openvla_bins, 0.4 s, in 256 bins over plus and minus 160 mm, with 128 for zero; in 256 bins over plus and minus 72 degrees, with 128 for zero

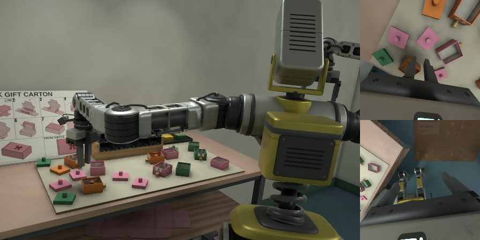R 546 -79 1161, -9 97 24, 99 10 -5, 110. L -332 142 1010, -8 97 23, 49 -17 86, 20. Base. Camera 490, 9 -97 -23

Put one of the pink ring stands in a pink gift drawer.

128 128 128 128 128 128 255 106 126 152 129 127 129 59 128 128 128
